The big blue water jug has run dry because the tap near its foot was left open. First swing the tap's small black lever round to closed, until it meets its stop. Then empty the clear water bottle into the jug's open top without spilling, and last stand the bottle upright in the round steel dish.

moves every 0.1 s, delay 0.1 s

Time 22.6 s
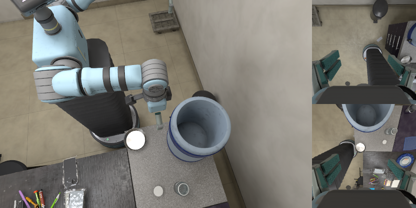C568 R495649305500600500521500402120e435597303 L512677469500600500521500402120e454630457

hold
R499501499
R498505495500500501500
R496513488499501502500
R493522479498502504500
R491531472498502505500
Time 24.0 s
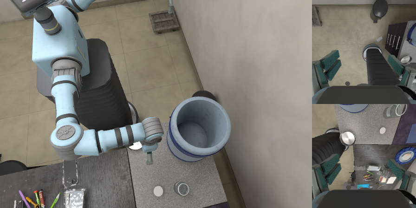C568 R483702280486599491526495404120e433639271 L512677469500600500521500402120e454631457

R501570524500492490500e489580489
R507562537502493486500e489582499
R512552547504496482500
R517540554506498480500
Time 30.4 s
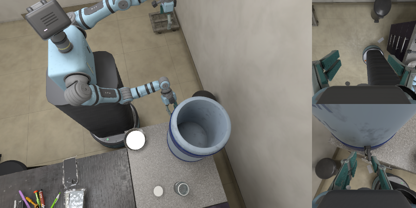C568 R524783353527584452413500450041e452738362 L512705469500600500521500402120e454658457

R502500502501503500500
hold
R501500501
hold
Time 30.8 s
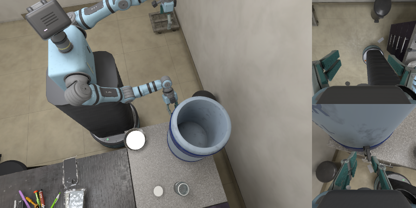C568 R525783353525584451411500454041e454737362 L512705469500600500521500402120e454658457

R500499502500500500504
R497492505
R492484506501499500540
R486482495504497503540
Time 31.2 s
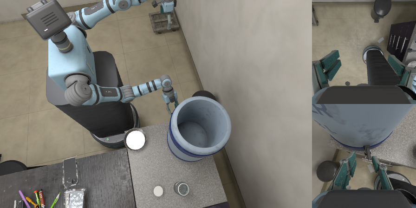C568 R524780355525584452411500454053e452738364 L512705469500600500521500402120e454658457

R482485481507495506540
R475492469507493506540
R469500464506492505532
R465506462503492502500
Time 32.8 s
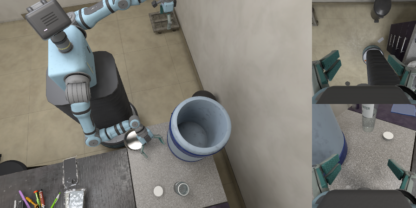C568 R495783285552560439424499435120e409746300 L512705469500600500521500402120e454658457

R522493453489498491500
R525492455491498491500
R527491457492498492500
R529491461493498493500
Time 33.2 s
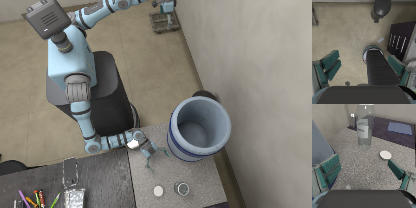C568 R506780265560545433426500433120e414741292 L512705469500600500521500402120e454658457

R529492467494498494500
R525495475
R519498482
R510499490
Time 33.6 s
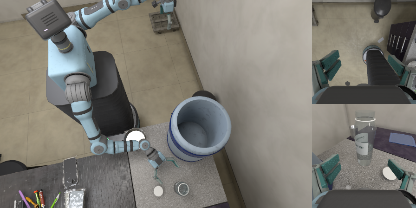C568 R517778253563538432427500432120e423739292 L512705469500600500521500402120e454658457

hold
hold
hold
R506501494
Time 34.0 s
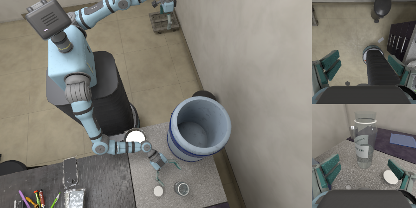C568 R517778253563538432427500432120e423739292 L512705469500600500521500402120e454658457

R512502486
R518503480
R521504476500500499494
R522503475
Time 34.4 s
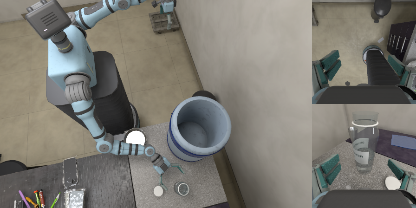C568 R525779244563537432427500432120e433738295 L512705469500600500521500402120e454658457

R520501478500500500476
R516500483
R511500488
R506500494
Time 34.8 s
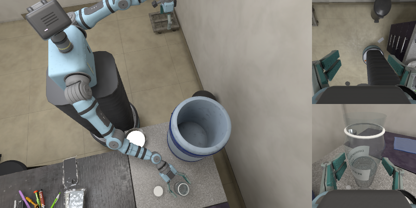C568 R532780236563537432427500432096e445733298 L512705469500600500521500402120e454658457

hold
hold
R499500500500500500465
hold
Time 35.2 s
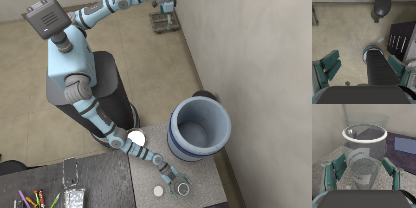C568 R532780236563537432427500432096e447733299 L512705469500600500521500402120e454658457

hold
hold
hold
hold
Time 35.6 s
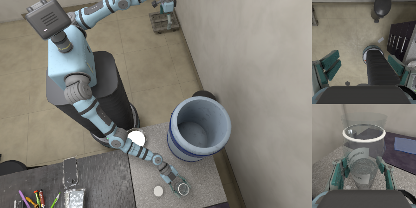C568 R532780236563537432427500432067e447732299 L512705469500600500521500402120e454658457

hold
hold
R500498500500500500494 L500498500
R500492500e500493500 L500492500e500493500
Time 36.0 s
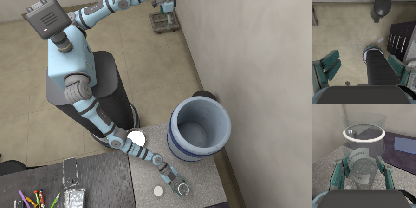C568 R532780236563538432427500432066e446733298 L512705469500600500521500402120e454658457

R501483500e501484500 L500485500e500483500
R500475501e498478499 L499477501e501480500
R498469502e493479495 L498472502e503487501
R498472501e495479497 L499476502e502485501
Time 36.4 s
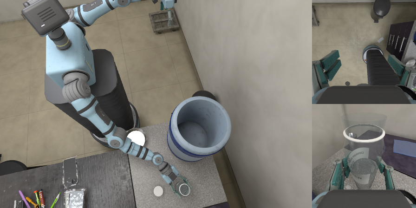C568 R532771236563538432427500432066e445725298 L512695469500600500521500402120e455652457

R499476500e499479499 L500479501e501481500
R499478500e499479500 L500480500e501480500
R500478500e499479500 L500479500e500479500
R500479501e500479501 L500480501e500478500
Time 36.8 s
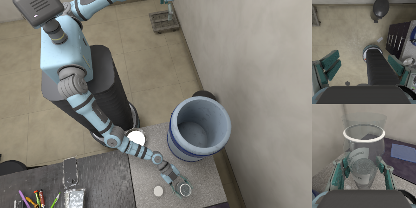C568 R532761236563538432427500432066e445716297 L512686469500600500521500402120e455643457

R499479501e501479501 L499480501e500478500
R499481501e502479502 L499483501e498474500
R499488501e504482504 L499490501e497475499
hold
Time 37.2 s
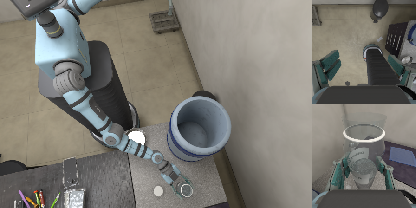C568 R532754236563537432427500432066e446707298 L512679469500600500521500402120e454633457

hold
hold
hold
hold
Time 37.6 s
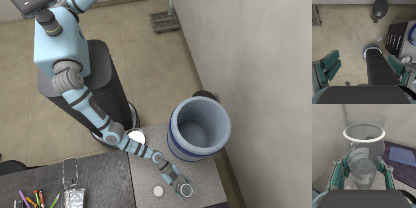C568 R532754236563538432427500432066e446707299 L512679469500600500521500402120e454632457

R503486501497499500500
R507473502495498500500
R510461504493497501500
R512453506491495501500 L499499501
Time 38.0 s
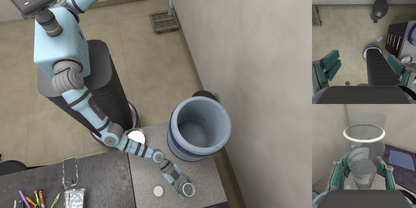C568 R535745237564535432428495430066e444707296 L512679469500600500521500402120e454632457

R512447508490495501500
R511445510491495502500
R509446512491494503500
R508445515490493503500
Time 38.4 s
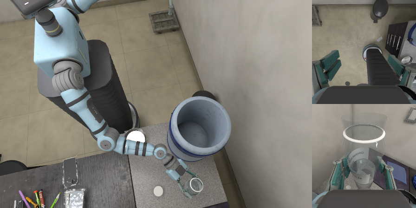C568 R540723241568530433435483426066e441703290 L512679469500600500521500402120e454633457

R506446518489493503500
R505449521489494504500
R504452527488493506500
R503457532486492507500
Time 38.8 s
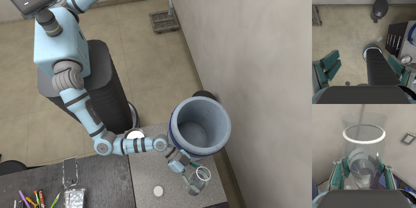C568 R542703250572525435444466424066e441698286 L512679469500600500521500402120e454633457

R502466534485492507500
R501474533485493507500
R501481531484494508500
R500487527483495508500
